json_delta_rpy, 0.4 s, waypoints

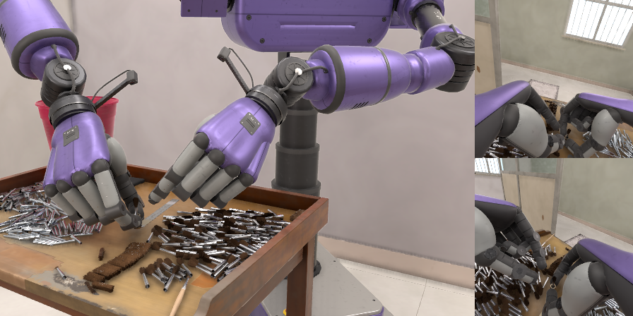R 611 -582 22, 12 47 -88, 97 -25 0, 0, tips 29 62 195, 32 97 198, 11 79 110, -18 74 98, -39 74 89. L 621 -532 89, -24 -68 -69, -94 34 0, 3, tips 26 -61 217, 28 -102 219, 11 -76 130, -17 -70 116, -37 -69 105. Camera 1466 -625 367, -93 26 -25, 27 96 0

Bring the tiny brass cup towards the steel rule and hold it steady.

{"right": {"position": {"x": -4.0, "y": 3.1, "z": -13.1}, "rotation": {"roll": 0.5, "pitch": 0.5, "yaw": 0.2}, "thumb": {"thumb_x": 0.2, "thumb_y": 3.5, "thumb_z": -1.1}, "index": {"index_x": 0.1, "index_y": -3.5, "index_z": -1.4}, "middle": {"middle_x": 0.0, "middle_y": 0.0, "middle_z": -0.1}, "ring": {"ring_x": -0.4, "ring_y": 0.6, "ring_z": -0.2}, "little": {"little_x": 0.8, "little_y": 0.0, "little_z": -0.1}}, "left": {"position": {"x": 0.1, "y": -0.4, "z": -0.3}, "rotation": {"roll": 0.3, "pitch": 0.2, "yaw": 0.1}, "thumb": {"thumb_x": 0.1, "thumb_y": 0.4, "thumb_z": 0.6}, "index": {"index_x": -0.9, "index_y": -0.2, "index_z": 0.4}, "middle": {"middle_x": -0.1, "middle_y": 0.1, "middle_z": 0.1}, "ring": {"ring_x": -0.1, "ring_y": 0.0, "ring_z": 0.1}, "little": {"little_x": 0.3, "little_y": 0.1, "little_z": 0.1}}}
